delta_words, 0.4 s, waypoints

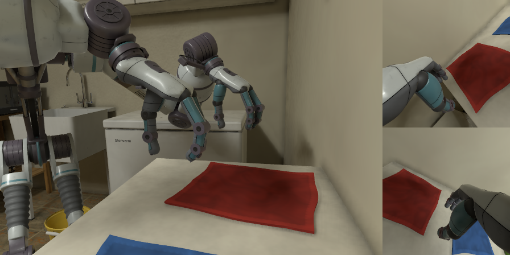R -38 126 480, 3 100 -2, 87 -3 -48, 69, tips 22 16 154, 30 103 155, 6 106 155. L 123 135 765, 4 100 -2, -83 4 56, 68, tips 22 -16 154, 30 -103 155, 6 -105 154. Camera 259, -1 19 98, 100 3 0

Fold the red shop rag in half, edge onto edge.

R right 31 down 51 away 19 ccw 7 tipright 1 close 25t501511498i500491499m500493499 L left 26 down 44 near 25 ccw 6 close 25t500489498i500509499m500507499
